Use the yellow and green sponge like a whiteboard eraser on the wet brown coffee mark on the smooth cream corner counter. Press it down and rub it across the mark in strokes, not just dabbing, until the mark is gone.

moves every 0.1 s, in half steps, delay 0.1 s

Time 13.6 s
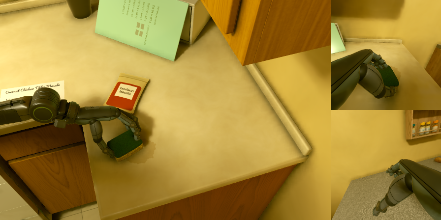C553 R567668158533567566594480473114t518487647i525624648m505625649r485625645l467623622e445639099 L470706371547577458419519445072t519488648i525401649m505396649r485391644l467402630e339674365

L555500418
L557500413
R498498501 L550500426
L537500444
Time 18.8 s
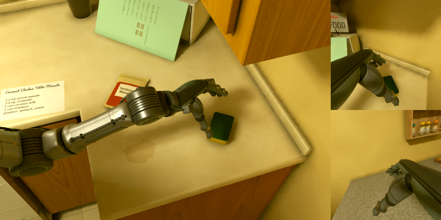C553 R567668158533567566594480473114t518487647i525624648m505625649r485625645l467623622e444639098 L534680382563577493466519408114t518512647i525377649m504376649r485376645l467378623e414679350

L458460484m500501500
L476478492l500498499
Ll500498499
hold
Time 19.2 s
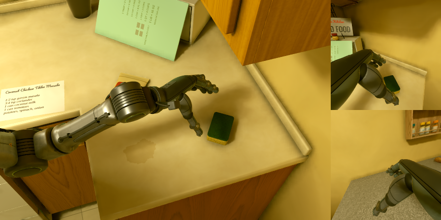C553 R567668158533567566594480473114t518487647i525624648m505625649r485625645l467623622e444639099 L528674379563577493466519408114t518511647i525377648m505377649r485377645l467379624e410681350

hold
hold
hold
hold
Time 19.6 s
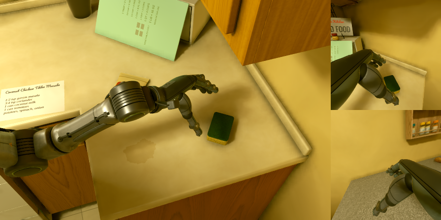C553 R567668158533567566594480473114t518487647i525624648m505625649r485625645l467623622e444639099 L528674379563577492465519408114t518511647i525377648m505377649r485377645l467378623e410681350

hold
hold
hold
hold
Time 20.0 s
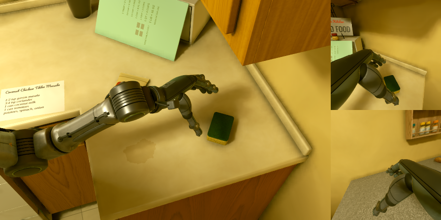C553 R567668158533567566594480473114t518487647i525624648m505625649r485625645l467623622e444639098 L528674379563578492465519408114t518511647i525377648m505377649r485377645l467378623e410681350

hold
hold
hold
hold
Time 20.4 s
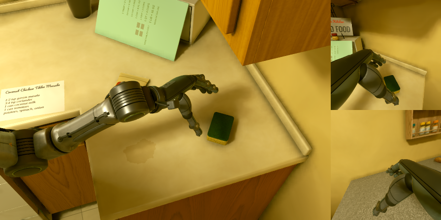C553 R567668158533567566594480473114t518487647i525624648m505625649r485625645l467623622e444639098 L528674379563578492465519408114t518511647i525377648m505377649r485377645l467378623e410681350

hold
hold
hold
hold
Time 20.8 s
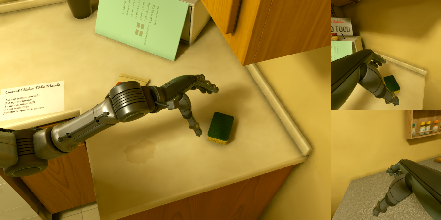C553 R567668158533567566594480473114t518487647i525624648m505625649r485625645l467623622e444639098 L528674379563578492465519408114t518511647i525377648m505377649r485377645l467378623e410681350

done
